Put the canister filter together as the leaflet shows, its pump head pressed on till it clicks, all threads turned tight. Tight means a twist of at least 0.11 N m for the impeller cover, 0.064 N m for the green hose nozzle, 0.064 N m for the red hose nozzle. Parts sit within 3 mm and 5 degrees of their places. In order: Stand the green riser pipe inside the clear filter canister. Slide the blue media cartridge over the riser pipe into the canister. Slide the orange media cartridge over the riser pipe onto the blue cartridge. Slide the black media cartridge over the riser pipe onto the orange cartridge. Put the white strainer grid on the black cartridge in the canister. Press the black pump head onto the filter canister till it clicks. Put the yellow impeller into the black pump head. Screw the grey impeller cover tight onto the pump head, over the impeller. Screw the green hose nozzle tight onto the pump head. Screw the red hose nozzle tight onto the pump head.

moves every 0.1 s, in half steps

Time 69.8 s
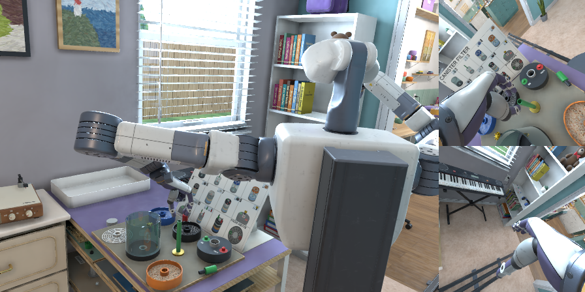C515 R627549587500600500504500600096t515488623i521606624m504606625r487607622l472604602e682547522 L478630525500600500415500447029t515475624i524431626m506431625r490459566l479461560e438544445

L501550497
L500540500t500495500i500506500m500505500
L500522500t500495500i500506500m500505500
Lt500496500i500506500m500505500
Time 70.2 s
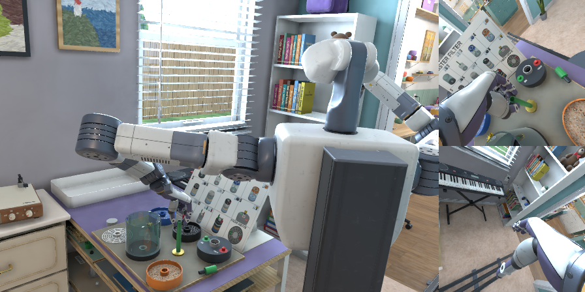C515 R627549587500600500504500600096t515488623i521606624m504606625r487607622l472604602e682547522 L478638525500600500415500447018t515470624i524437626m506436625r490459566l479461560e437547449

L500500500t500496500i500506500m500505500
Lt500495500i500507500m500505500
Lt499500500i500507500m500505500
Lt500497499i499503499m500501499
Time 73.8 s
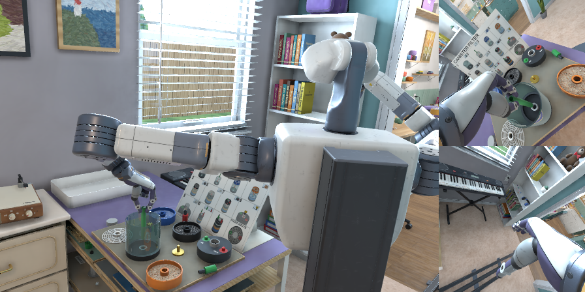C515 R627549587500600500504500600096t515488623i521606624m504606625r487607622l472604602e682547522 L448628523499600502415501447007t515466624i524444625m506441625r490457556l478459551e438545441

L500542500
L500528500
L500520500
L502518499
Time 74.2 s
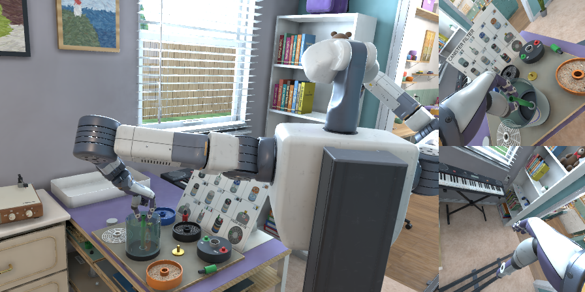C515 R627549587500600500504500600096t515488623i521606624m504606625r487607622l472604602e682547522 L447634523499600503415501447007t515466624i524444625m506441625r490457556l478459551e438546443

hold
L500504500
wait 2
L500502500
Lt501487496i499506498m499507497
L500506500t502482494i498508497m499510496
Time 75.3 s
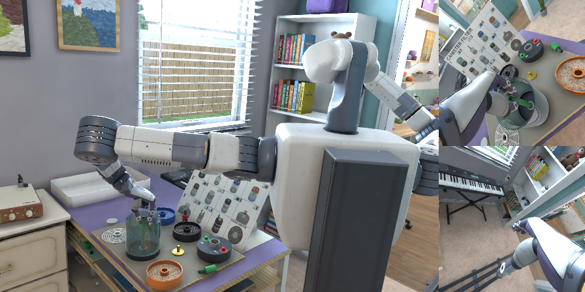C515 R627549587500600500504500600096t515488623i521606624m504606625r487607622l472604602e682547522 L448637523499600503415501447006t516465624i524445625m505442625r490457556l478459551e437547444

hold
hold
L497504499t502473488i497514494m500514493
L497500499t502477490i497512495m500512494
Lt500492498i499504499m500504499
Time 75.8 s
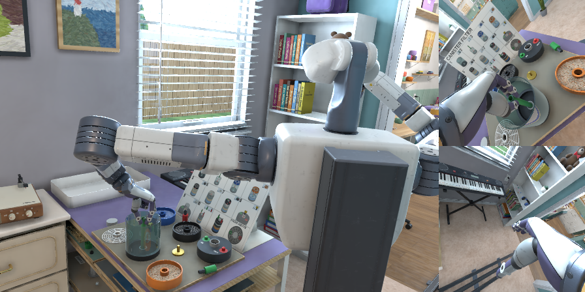C515 R627549587500600500504500600096t515488623i521606624m504606625r487607622l472604602e682547522 L447637523499600503415501447005t516464624i524445625m505442625r490457556l478459551e437547444

L500500500t500502500i500498500m500499500
L500498500t500504500i500496500m500497500
L500496500t500505500i500495500m500495500
L500486500497500499500t500506500i500491500m500494500r500502504l500500503
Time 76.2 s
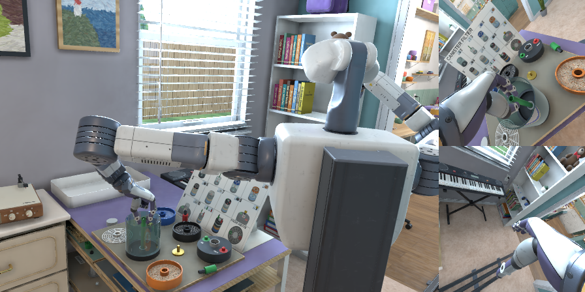C515 R627549587500600500504500600096t515488623i521606624m504606625r487607622l472604602e682547522 L447637523499600503415501447015t516469624i524440626m505438625r490457556l478459551e438547444

L500474500495500499500t500503500i500493500m501496500r500501504l500501503
L498468501495500499500i500496500r500502507l501502506
L498470501t499500500l500501503
L500482500r500500503l500500503
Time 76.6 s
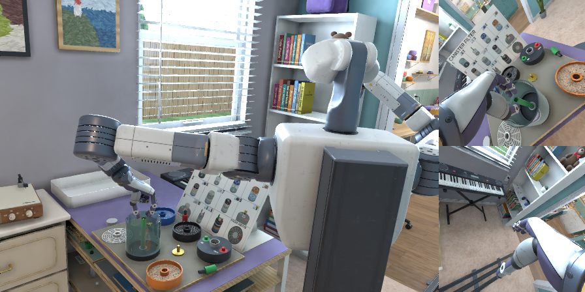C515 R627549587500600500504500600096t515488623i521606624m504606625r487607622l472604602e682547522 L447631523500600500415500447021t515471624i524435626m506435625r490460563l478460556e438546443

L500494500r500500502l500500502
Lr500500502
Lt500496501i500506500m500504501r500501502l501501502
hold
Lt500496500i500506500m500505500r500500501
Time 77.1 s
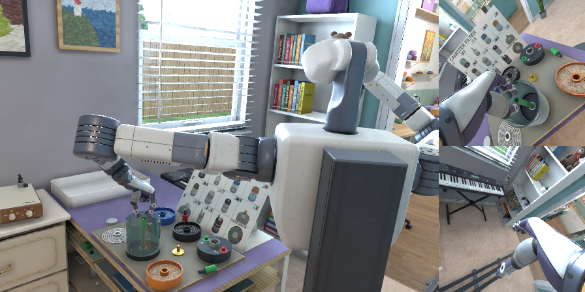C515 R627549587500600500504500600096t515488623i521606624m504606625r487607622l472604602e682547522 L447630523500600500415500447016t515469625i524439626m506438626r490460565l479461559e438546443

Lt500494500i500506500m500506500
Lt500494500i500506500m500506500
Lt500495500i500506500m500506500
Lt500494499i499506499m500506499
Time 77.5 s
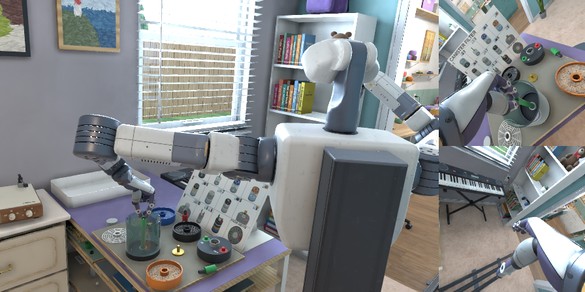C515 R627549587500600500504500600096t515488623i521606624m504606625r487607622l472604602e682547522 L447630523500600500415500447003t515463625i524446626m506444626r490460566l479461559e438546443

Lt500494499m500505499
Lt500495499i499503499m500502499
Lt502485494i498508497m499506496r500500498l500500498
Lt502482492i498510496m499508495r500500497l501500497
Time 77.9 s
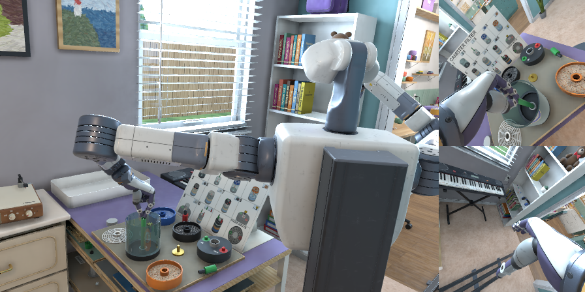C515 R627549587500600500504500600096t515488623i521606624m504606625r487607622l472604602e682547522 L447630523500600500415500447000t515458624i523450625m506449624r490460566l479461559e438546443

Lt501492497i499505498m500504498r500500497
L500502500t501499500i499502500m500501501r500500497l501499497
L500510500r500500497
L500520500m500501500r500500497
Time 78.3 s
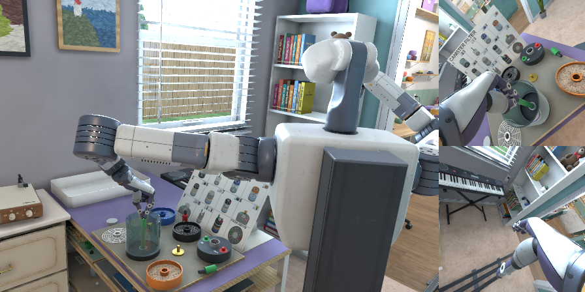C515 R627549587500600500504500600096t515488623i521606624m504606625r487607622l472604602e682547522 L447631523500600500415500447000t515458624i524450626m506449625r490460562l479460555e438546443

L500526500r500499498l500499499
L500528500
L499532498t502484494i498507497m500505498r500499500
L497534499t503473487i496514493m499511494r499499500
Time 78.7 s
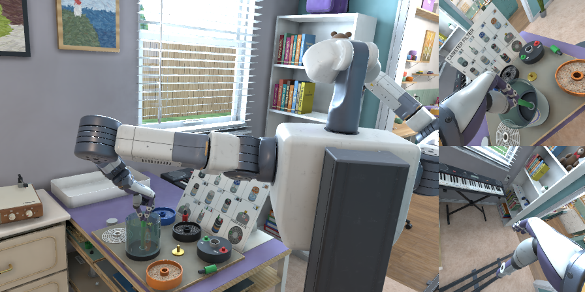C515 R628549587500600500504500600096t515488623i521606624m504606625r487607622l472604602e682547522 L448634523500600501415500447000t515458624i523451625m506451623r490459560l479459554e438547444

L499530498t505467482i495517491m498513492r499499498l500500499
L499530498i495517492l500500498
Li495515492r500499497
Lt504472485i496511494m498513494l500499498
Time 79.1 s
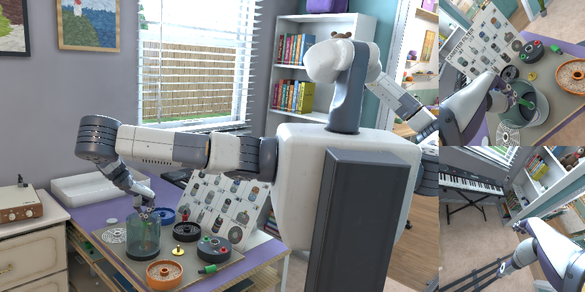C515 R628549586499600500504500600096t515488623i521606624m504606625r487607622l472604602e682547522 L448634523499600501415500447000t516453622i522456623m507451622r490458558l478459552e437547445

Lm498513494r500499498
L497518499
L497498499
L498474501t504477487i497507496m499510495
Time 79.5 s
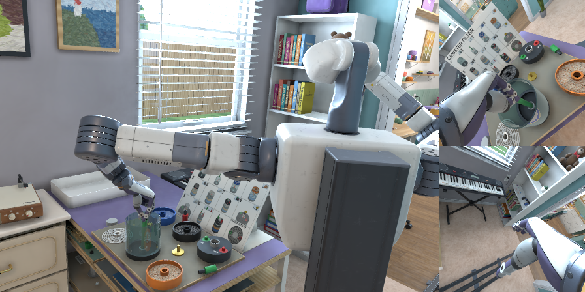C515 R628549587500600500504500600096t515488623i521606624m504606625r487607622l472604602e682548522 L447634523499600500415500447000t514453622i523455623m505451623r490457556l478458551e438547444

L500448504500498500500t502497497i500495501m501496500r500500503l500500502
L506442529503494501500t500521502i501478502m501481501r500503505l501503505
L510456566504490502500t499530503i501476502m499479501r500502505l501502504
L513488602505490504500i501479501m500480502r500501503l500501503
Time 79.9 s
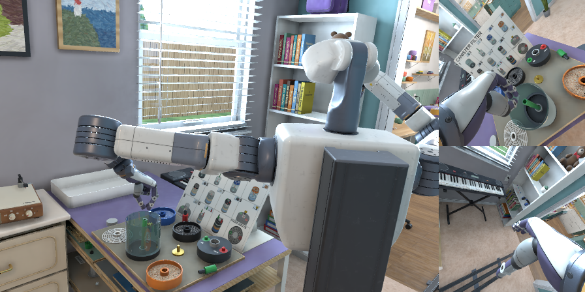C515 R627548586500600500504500600096t515488623i521606624m504606625r487607622l472604602e682547522 L448625529499600502417500444014t515466623i525438626m507435624r490460561l479460555e438546444

L512522617505488504500i499488500m499490501r500500502l500500502
L512548617507488503500r500500502
L512556612508488505500r500500502l500500502
L513558607506488506500r500500502
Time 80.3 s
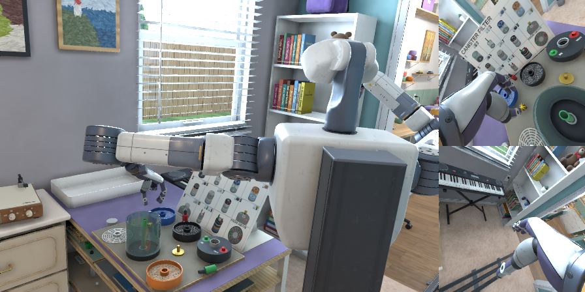C515 R627549587500600500504500600096t515488623i521606624m504606625r487607622l472604602e682547522 L451632553496600505422500438040t515481625i524426626m506426625r490459563l478460557e436555462

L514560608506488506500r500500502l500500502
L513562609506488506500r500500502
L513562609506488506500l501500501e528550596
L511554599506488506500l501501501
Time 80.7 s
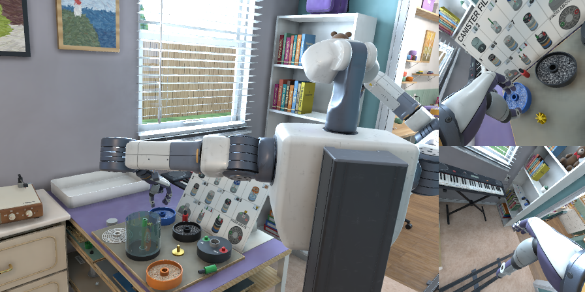C515 R627549587500600500504500600096t515488623i521606624m504606625r487607622l472604602e682547522 L453644574493599507427500431041t515481625i524426626m506425625r490459566l478460559e440567481

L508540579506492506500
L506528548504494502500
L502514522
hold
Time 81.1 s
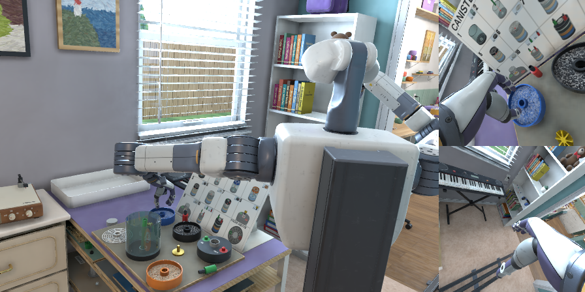C515 R627549587500600500504500600096t515488623i521606624m504606625r487607622l472604602e682547522 L455650586491599509430500428041t515481625i524426626m506425625r490459566l479461560e445572491

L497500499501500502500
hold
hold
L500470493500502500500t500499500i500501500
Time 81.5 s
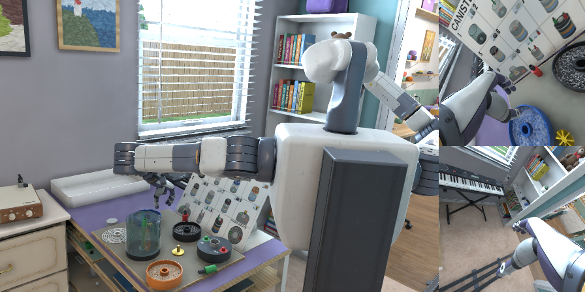C515 R627549587500600500504500600096t515488623i521606624m504606625r487607622l472604602e682547522 L455650586490599510430500428041t515481625i524426626m506425625r490459566l479461560e445572491

L497442480499504498500t501491499i500505499m500504499r500500499l500499499
L492426449498508497500t500497500i500503500m500503500r500501500
L490432415495510496500t501488498i500506499m500506499r500500499
L488438395494512494500t500502500i500499500m500501500r500500501l500500501
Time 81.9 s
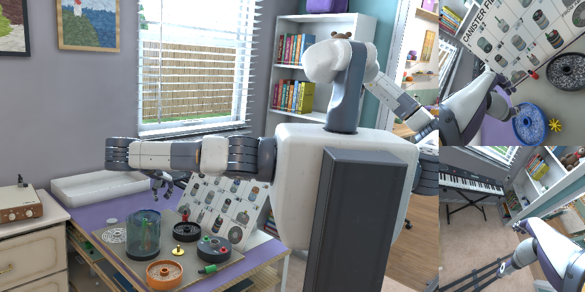C515 R627549587500600500504500600096t515488623i521606624m504606625r487607622l472604602e682547522 L454637577492599509427500431031t515475624i524430625m506429625r490460566l479460559e440565481

L488444388494512494500i500499500
L487448386494512494500
L487450386492512495500
L486462382492514495500
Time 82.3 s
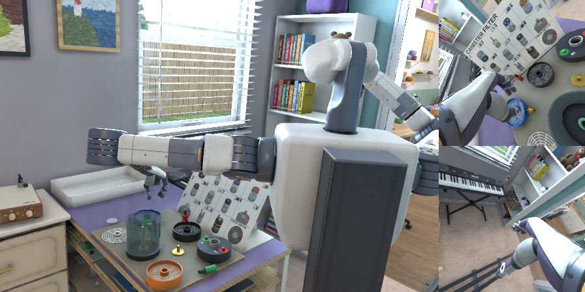C515 R627549587500600500504500600096t515488623i521606624m504606625r487607622l472604602e682547522 L451627554495600505422500437033t515478624i524429625m506429625r490460566l478461560e436555461

L487474379494512494500e503458409
L486490377494512494500e509466410
L486500385494512494500
L490520415493510497500
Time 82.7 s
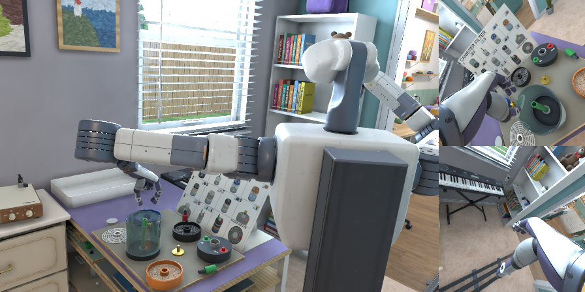C515 R627549587500600500504500600096t515488623i521606624m504606625r487607622l472604602e682547522 L448623530499600502417500444034t515478624i524429625m506429625r490460566l478461560e438547443

L493534450495506499500
L497530480496504498500
hold
hold
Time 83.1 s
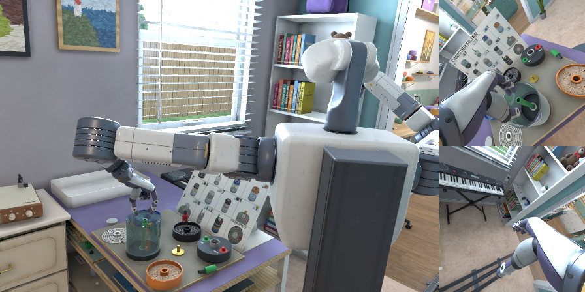C515 R627549587500600500504500600096t515488623i521606624m504606625r487607622l472604602e682547522 L448628523500600500415500447034t515478624i524429625m506429625r490460566l478461560e438546441

hold
hold
L504514502
L506530506
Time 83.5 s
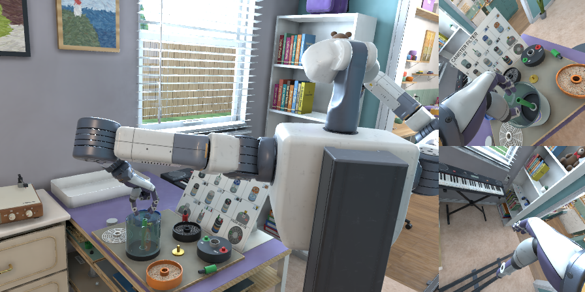C515 R627549587500600500504500600096t515488623i521606624m504606625r487607622l472604602e682547522 L448629523500600500415500447034t515478624i524429625m506429625r490460566l478461560e438547442

L505538504
L502536503
L501532502
L500526500
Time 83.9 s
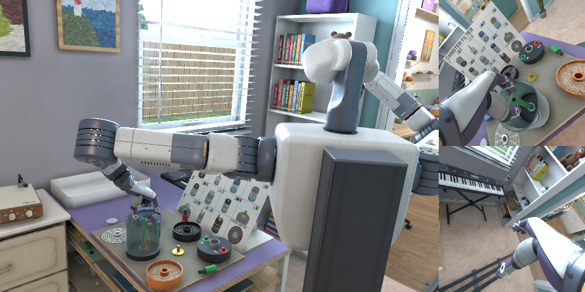C515 R627549587500600500504500600096t515488623i521606624m504606625r487607622l472604602e682547522 L448636524500600500415500447034t515478624i524429625m506429625r490460566l478461560e437548445

L500516500
hold
hold
Lt500496500i500504500m500504500
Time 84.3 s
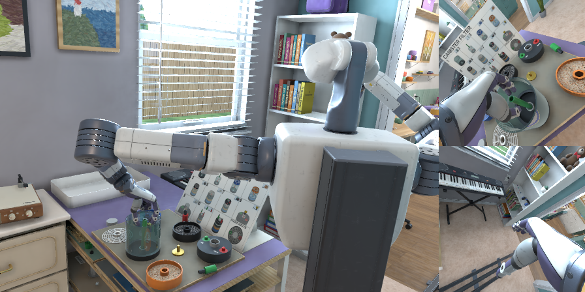C515 R627549587500600500504500600096t515488623i521606624m504606625r487607622l472604602e682547522 L448638524500600500415500447034t515478624i524429625m506429625r490460566l478461560e437549446

hold
Lt500496500i500505500m500504500
Lt500496500i500505500m500504500
Li500505500m500504500
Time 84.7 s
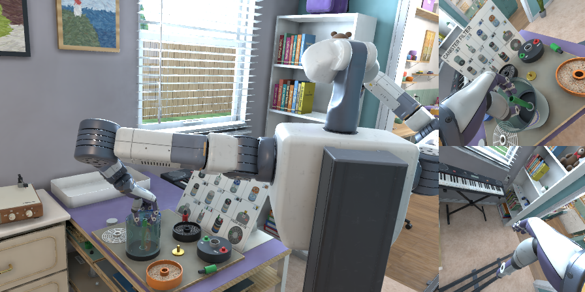C515 R627549587500600500504500600096t515488623i521606624m504606625r487607622l472604602e682547522 L448638524500600500415500447024t515473624i524434625m506434625r490460566l478461560e437549446

Lt500497500i500505500m500504500
Lt500497500i500505500m500504500
Lt500496500i500505500m500504500
Li500505500m500504500
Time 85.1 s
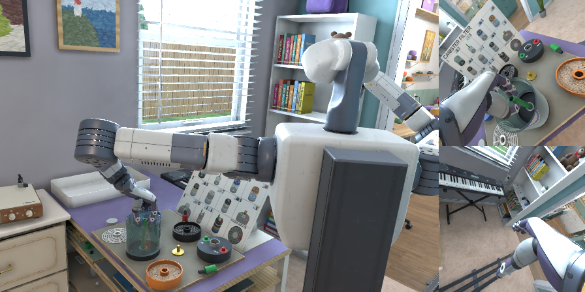C515 R627549587500600500504500600096t515488623i521606624m504606625r487607622l472604602e682547522 L448638524500600500415500447015t515469624i524441625m506439625r490460566l478461560e437549446

Lt500496500i500505500m500504500
Lt499496500i500505500m500504500
Lt500499500i500501500m500500499
Lt500495499i499502499m500502499r500500499l500500499
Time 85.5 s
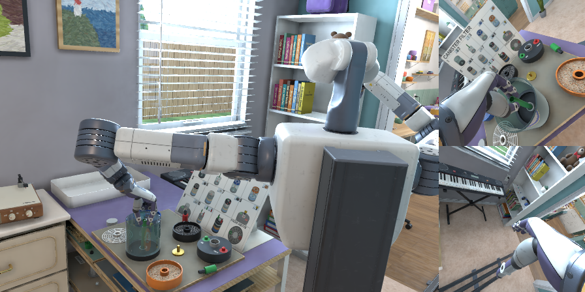C515 R627549587500600500504500600096t515488623i521606624m504606625r487607622l472604602e682547522 L449638524500600500415500447010t515468625i524444626m506441625r490460566l478461560e437549446

Lt501490497i499504498m500503498r500500497l501500497
Lt501489496i499505498m500505498
Lt501488496i499506498m500506498r500500497
Lt501489497r500500497l501500497
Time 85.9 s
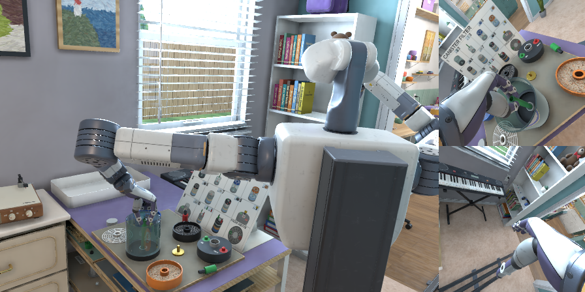C515 R627549587500600500504500600096t515488623i521606624m504606625r487607622l472604602e682547522 L448638524500600500415500447008t516466624i524445625m506442625r490460563l479461557e437549446

hold
Lr500500497
Lr500500497l500500498
hold
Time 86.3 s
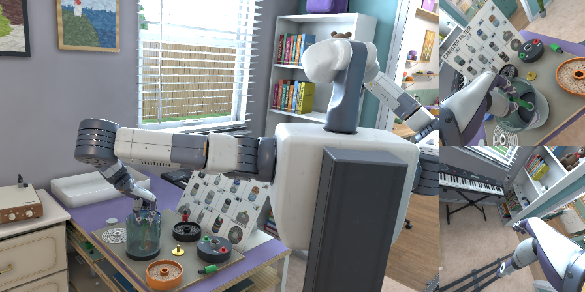C515 R627549587500600500504500600096t515488623i521606624m504606625r487607622l472604602e682547522 L448638524500600500415500447008t516466624i524445625m507442625r490460560l479460554e437549446

Lr500499497l500500498
L499500498
L494500494
Lr499499499l500499499
L495500496
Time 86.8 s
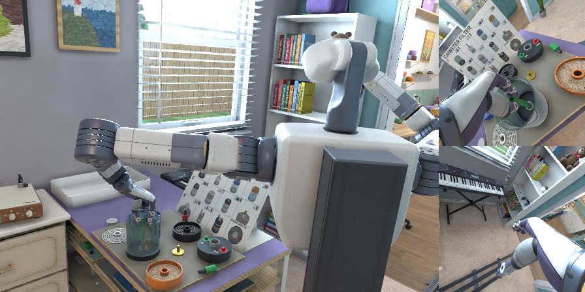C515 R627549587500600500504500600096t515488623i521606624m504606625r487607622l472604602e682547522 L448638523500600500415500447008t516466624i524445625m507442625r490459557l479460552e437549445

hold
Lr500499499l500499499
hold
Lt501492498i499504499m499505498
Lt500497499i500501499m500502499
L500498500t500501500i500499500m500499500r500501501l500501501
Lt500503500i500497500m501496500
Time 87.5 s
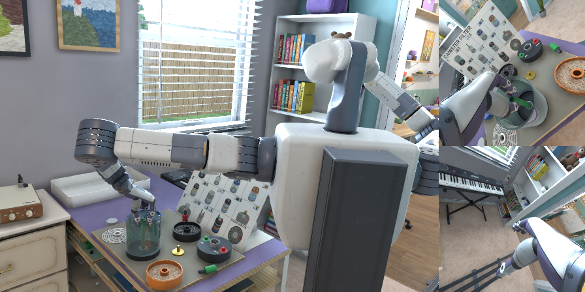C515 R627549587500600500504500600096t515488623i521606624m504606625r487607622l472604602e682547522 L448638523500600500415500447010t515467624i524444625m506441625r490458556l478459551e437549445

Lt500505500i500495500m500495500
Lt500509500i501487500m500490500r500501504l501501502
Lt500506500i500489500m500493500l501501505
Li499493500m500496500r500500507
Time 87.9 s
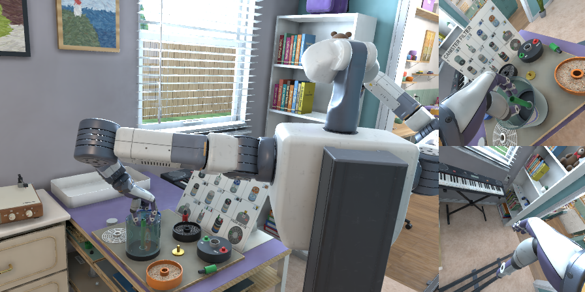C515 R627549587500600500504500600096t515488623i521606624m504606625r487607622l472604602e682547522 L448638523500600500415500447024t515474624i525435626m507434625r490460559l478460553e437549445

Lr500500505
Lr500499503l500500502
Lr500500502l500500502
hold
L500494500t500506500i500494500m500494500l500500502
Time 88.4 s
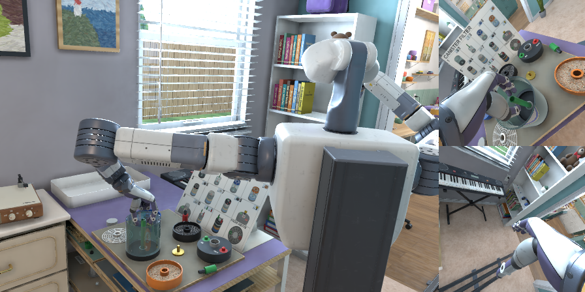C515 R627549587500600500504500600096t515488623i521606624m504606625r487607622l472604602e682547522 L448638523500600500415500447029t515475624i523431625m507432625r490459565l478461558e437549445

L500474500
L500450504500498500500
L497432523502490503500m500498500
L494430548505482504500
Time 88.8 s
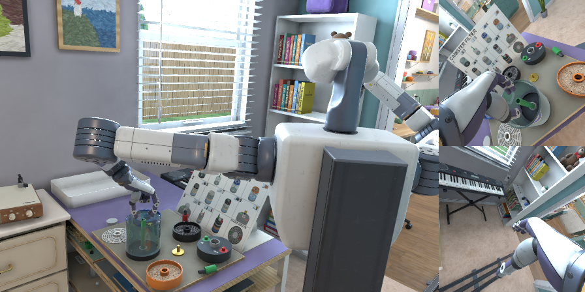C515 R627549587500600500504500600096t515488623i521606624m504606625r487607622l472604602e682547522 L447629525499600500416500445040t515481624i524425625m507426625r490460566l478461560e438547442

L489462582507476503500
L485504605507474503500
L486542616505474504500
L484562613506474506500
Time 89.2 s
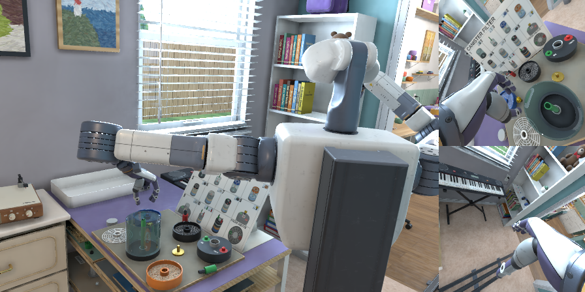C515 R627549587500600500504500600096t515488623i521606624m504606625r487607622l472604602e682547522 L445626541497600504425500433041t515481624i524425625m507425625r490460566l478461560e436551452

L487570609506474506500
L486570604506474506500
L488568603504474507500
L487566602505476509500
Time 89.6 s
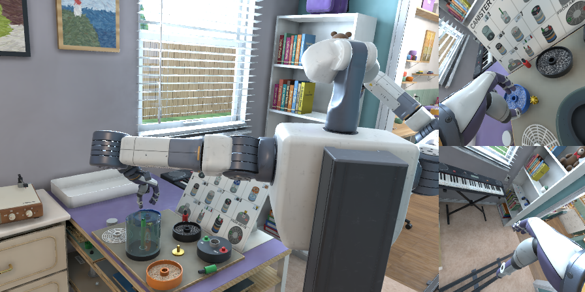C515 R627549587500600500504500600096t515488623i521606624m504606625r487607622l472604602e682547522 L442639562493600506439500421041t515481624i524425625m507425625r490460566l478461560e437561471

L490556583504480507500
L492544564503484505500
L495524534
hold
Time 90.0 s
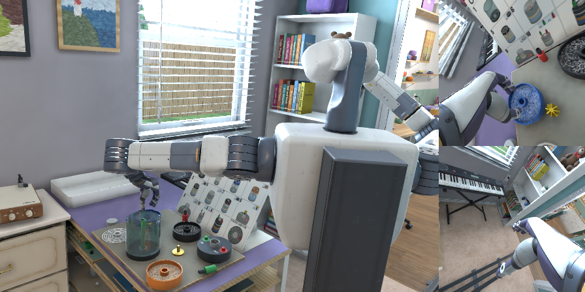C515 R627549587500600500504500600096t515488623i521606624m504606625r487607622l472604602e682547522 L441650579489599506450500414041t515481624i524425625m507425625r490460566l478461560e441568482

hold
L501500497501500502500
L500500500
hold
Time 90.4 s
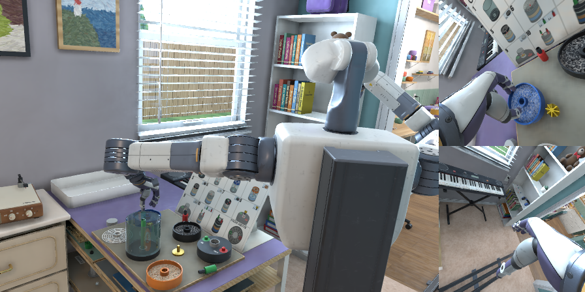C515 R627549587500600500504500600096t515488623i521606624m504606625r487607622l472604602e682547522 L440650578488599507450500414041t515481624i524425625m507425625r490460566l478461560e441568482

hold
L498522501
L498544501t500494500i500505500m500505500
L498552501
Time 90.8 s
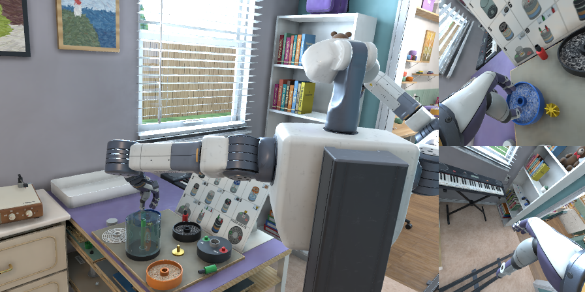C515 R627549587500600500504500600096t515488623i521606624m504606625r487607622l472604602e682547522 L440654579488599507450500414039t515480624i524426625m507426625r490460566l478461560e442570484

L498542501i500505500m500505500e508514516
L500524500t500496500i500505500m500505500
Lt500496500i500505500m500505500
Lt500496500i500505500m500505500
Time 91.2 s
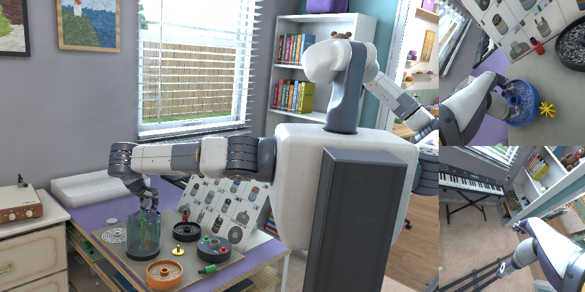C515 R627549587500600500504500600096t515488623i521606624m504606625r487607622l472604602e682547522 L440659579488599507450500414026t515474624i524433626m507433625r490460566l478461560e443572486

Lt500496500i500506500m500505500
Lt500501500i500506500m500500499
Lt500496499i500502499m500502499
Lt500490497i499502498m499503498r500500498l501500498
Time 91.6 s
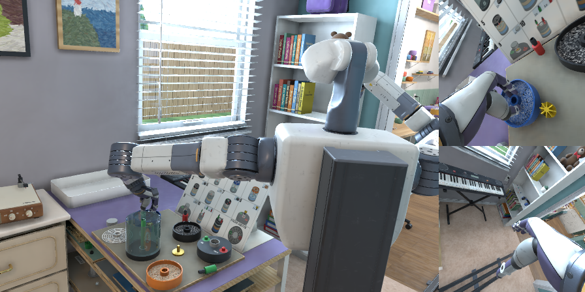C515 R627549587500600500504500600096t515488623i521606624m504606625r487607622l472604602e682547522 L440659579488599507450500414024t515475625i524437626m507435625r490460566l478461560e443572486

Lm499504499r500500497
Lt501492498l501500497
L500484500500502500500t501492499i500504500r500500497
L499454498500504500500i500504499r500500497l501500498
